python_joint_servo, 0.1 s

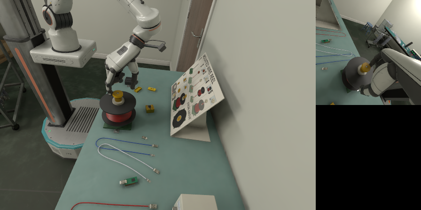R joints 31 36 82 -63 96 94, 500 -415 170, 0 0 -100, -79 -61 0, 53, tips 21 17 177, 19 121 177, 9 62 105, -14 57 93, -30 55 84. Torso joints 534. Base. Camera 623 -957 574, 6 75 -66, 99 2 11
arm.servo_j([0.537, 0.622, 1.437, -1.108, 1.667, 1.647])
arm.gripper.move(0.053)
arm.move_thumb(0.021, 0.017, 0.177)
arm.move_index(0.019, 0.121, 0.177)
arm.move_middle(0.009, 0.062, 0.105)
arm.move_ring(-0.014, 0.057, 0.093)
arm.move_little(-0.030, 0.055, 0.084)
torso.move(0.534)
base.move(0.000, 0.000, 0.000)

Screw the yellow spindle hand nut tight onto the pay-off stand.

arm.servo_j([0.535, 0.623, 1.434, -1.108, 1.671, 1.645])
arm.gripper.move(0.037)
arm.move_thumb(0.022, 0.017, 0.177)
arm.move_index(0.021, 0.111, 0.178)
